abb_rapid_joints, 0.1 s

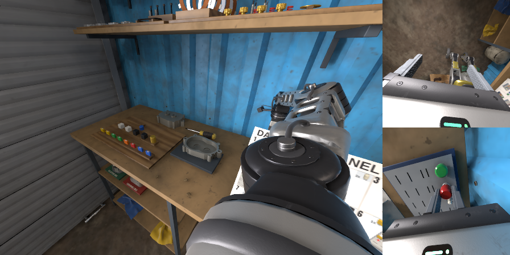R joints 74 105 -113 39 -55 70 -73, 54 -782 79, 0 0 -100, -1 -100 0, 26. L joints -9 127 29 112 130 -90 35, 340 301 354, 0 0 -100, 0 -100 0, 110. Torso joints 462. Base. Head -58 32. Camera 87 -76 507, 45 -72 -53, -85 -53 0
T_ROB_R: MoveAbsJ [73.6,104.9,-113.5,38.7,-55.1,70.3,-72.8], vmax, fine, tool0;
T_ROB_R: g_MoveTo 26.0;
T_ROB_L: MoveAbsJ [-8.5,127.2,29.0,112.4,130.4,-90.3,35.1], vmax, fine, tool0;
T_ROB_L: g_MoveTo 110.0;
Set_torso [461.7];
Set_base [0.0,0.0,0.0];
Set_head [-58.0,32.0];

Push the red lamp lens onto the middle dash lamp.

T_ROB_R: MoveAbsJ [75.4,103.9,-117.8,37.6,-52.7,69.0,-73.6], vmax, fine, tool0;
T_ROB_R: g_MoveTo 0.0;
Set_base [0.1,0.0,0.0];
Set_head [-57.9,32.0];
